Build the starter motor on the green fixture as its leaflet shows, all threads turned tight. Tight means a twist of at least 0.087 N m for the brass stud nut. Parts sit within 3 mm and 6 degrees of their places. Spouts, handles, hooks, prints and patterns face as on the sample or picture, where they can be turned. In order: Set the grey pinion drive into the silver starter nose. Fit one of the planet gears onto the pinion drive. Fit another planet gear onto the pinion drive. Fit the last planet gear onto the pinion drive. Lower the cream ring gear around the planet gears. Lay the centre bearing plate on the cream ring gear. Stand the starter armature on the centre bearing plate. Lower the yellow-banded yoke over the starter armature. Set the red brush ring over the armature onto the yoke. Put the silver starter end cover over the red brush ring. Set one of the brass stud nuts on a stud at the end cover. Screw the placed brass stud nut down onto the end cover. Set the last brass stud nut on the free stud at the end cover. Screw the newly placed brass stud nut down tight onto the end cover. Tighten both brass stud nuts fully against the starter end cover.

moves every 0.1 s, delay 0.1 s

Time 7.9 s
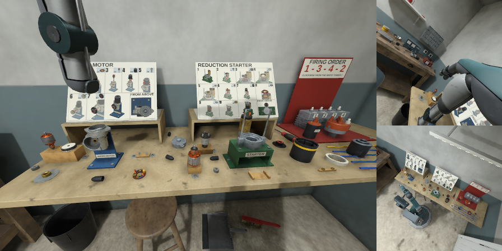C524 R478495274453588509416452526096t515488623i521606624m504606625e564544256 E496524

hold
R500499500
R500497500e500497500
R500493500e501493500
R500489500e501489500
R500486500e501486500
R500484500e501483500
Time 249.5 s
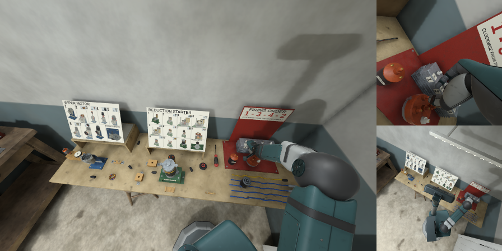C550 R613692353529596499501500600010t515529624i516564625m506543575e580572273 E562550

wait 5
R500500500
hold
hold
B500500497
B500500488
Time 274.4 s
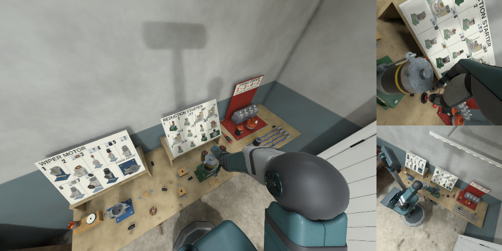C550 R554683340534592518454499589008t516532624i515567627m506544574e553555264 E562550

R506501502499501500500i500494499
R505501510i501492498
R500501515500500500500i501492498
R495500516500499500500i500497499
R492500508500498500500i500501500
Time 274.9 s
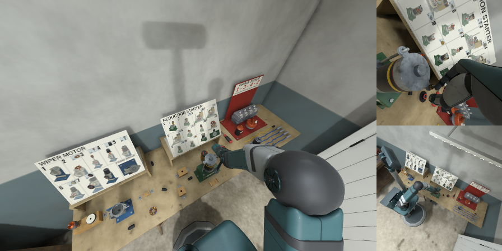C550 R554683345534592517454500589004t516532624i516559625m506543574e553558266 E562550

R491500499
R492500494501498500500
R493500494
R493500496500499500500
R493500498499499500500t503502500
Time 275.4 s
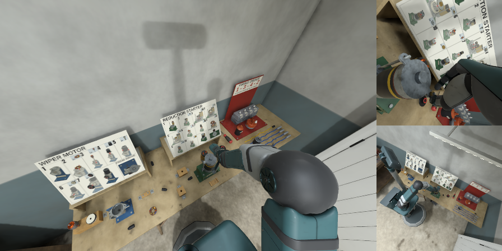C550 R551683344534592519451500587008t513529624i516560625m506544574e551557266 E562550

R493500501500499500500t504504500
R494500502500499500500t503505500
R495499496500499500500t503507499
R496498489500499500500t502508499
R500498484t501507499
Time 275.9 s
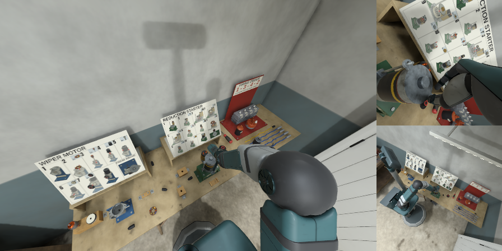C550 R548683342533592519450500586004t515533625i516560625m506544574e551556265 E562550

R504499484500501500500t501502499
R508501492500502500500t499499500
R509503500500502500500t499497500
R508502505500502500500
R507501505t499498500i499502501
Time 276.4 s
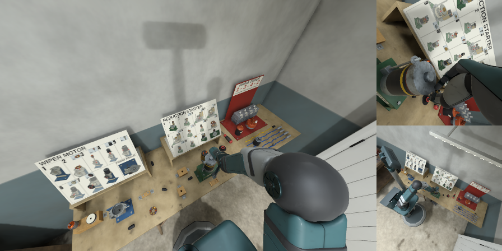C550 R551683338534592519452500588004t516533624i516559625m506544574e552555264 E562550

R509501505500502500500
R512501504i498503501
R511502499
R509502496500501500500
R506501502500501500500i500494499
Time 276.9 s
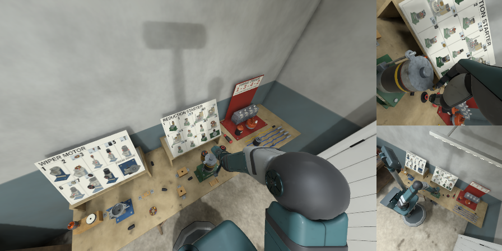C550 R554683339534592518454499589009t515532624i514568627m506544574e553556264 E562550

R505501511499501500500i501492498
R501501516499500500500i501493498
R495500515500499500500i500498499
R491500507500498500500i500501500
R491499499
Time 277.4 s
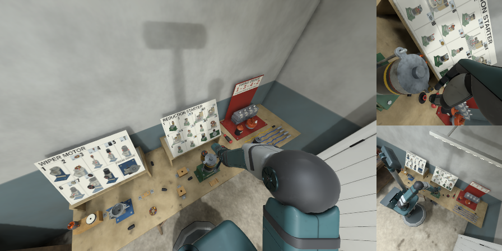C550 R553684345534592518453500588005t515532624i516560625m506543574e553558267 E562550

R493499495500498500500
R494500494
R493500496t503501500
R493500498500499500500t503502500
R493501501500499500500
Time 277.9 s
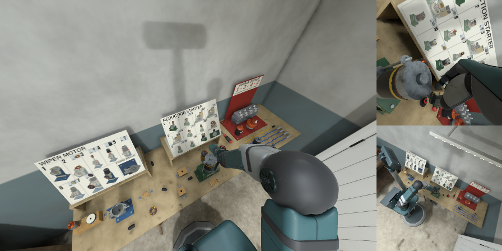C550 R550683343534592519451500587009t513529625i516561625m506543574e551557266 E562550

R494501502500499500500t504505500
R495499496500499500500t504506499
R496497489t503508499
R500497484t501506499
R505498484500501500500
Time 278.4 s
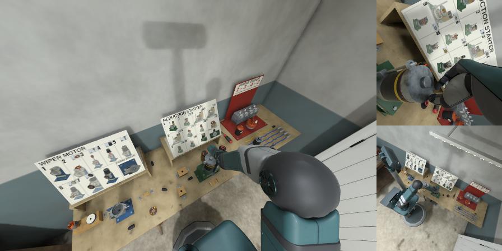C550 R548683340533592519450500586004t517534624i516561625m506543574e550555264 E562550

R508501492500502500500t499500500
R509504501500502500500t499498500
R508503506500502500500t499497500
R507501505t499498500
R509502504500502500500i499502501
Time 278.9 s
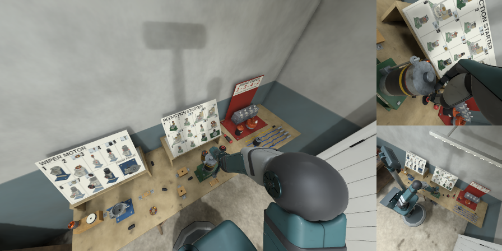C550 R552683339534592518452500588004t516532624i516560625m506543574e553555265 E562550

R511502503i498502501
R510502499
R509501497500501500500
R507500502500501500500i500494499
R506500509i501492499
